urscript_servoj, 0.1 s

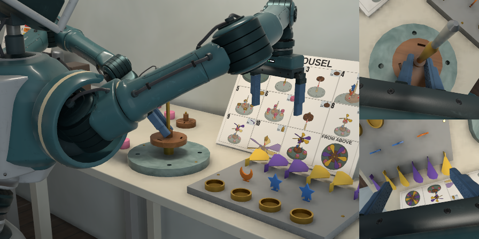R joints 130 45 -122 81 -63 93 -151, 505 -308 179, 0 0 -100, 0 100 0, 110. L joints 111 31 -109 123 -108 45 -132, 419 -17 69, 37 -50 -79, -81 -58 -1, 21. Torso joints 263. Base. Camera -432 -1010 496, 64 71 -29, 74 -67 -1
servoj([2.2695, 0.7840, -2.1284, 1.4060, -1.1002, 1.6252, -2.6434]) # right
rq_move(0) # right
servoj([1.9352, 0.5476, -1.9041, 2.1489, -1.8869, 0.7784, -2.3003]) # left
rq_move(206) # left
set_torso([0.263])
set_base([0.000, 0.000, 0.0000])

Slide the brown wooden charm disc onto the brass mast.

servoj([2.2682, 0.7841, -2.1288, 1.4057, -1.1004, 1.6243, -2.6441]) # right
servoj([1.9151, 0.5433, -1.9099, 2.1456, -1.9191, 0.7755, -2.2864]) # left
rq_move(254) # left
